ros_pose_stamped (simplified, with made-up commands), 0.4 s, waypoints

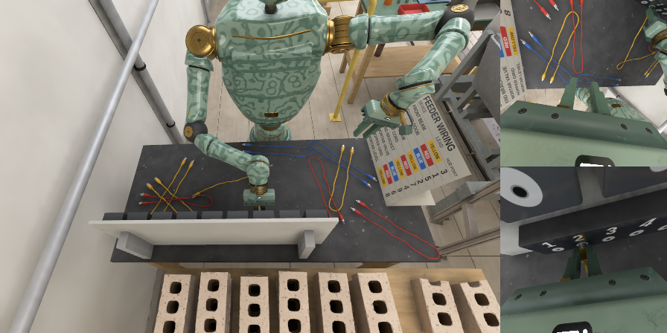R 586 -58 83, 67 0 -74, 0 -100 0, 12. L 372 287 312, -1 -34 -94, -5 -94 34, 26. Base. Camera 870 -31 969, -51 -6 -86, -1 100 -7
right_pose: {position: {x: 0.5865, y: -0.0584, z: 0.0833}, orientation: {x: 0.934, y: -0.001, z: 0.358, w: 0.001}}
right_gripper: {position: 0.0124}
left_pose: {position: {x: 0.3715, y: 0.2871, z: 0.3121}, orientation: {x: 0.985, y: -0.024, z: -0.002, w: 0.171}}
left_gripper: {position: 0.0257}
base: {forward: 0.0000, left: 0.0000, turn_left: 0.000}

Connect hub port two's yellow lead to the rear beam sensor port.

right_pose: {position: {x: 0.5869, y: -0.0582, z: 0.0828}, orientation: {x: 0.933, y: -0.001, z: 0.361, w: 0.000}}
right_gripper: {position: 0.0264}
left_pose: {position: {x: 0.3727, y: 0.2872, z: 0.3116}, orientation: {x: 0.985, y: -0.024, z: -0.002, w: 0.171}}
base: {forward: 0.0002, left: 0.0000, turn_left: 0.000}
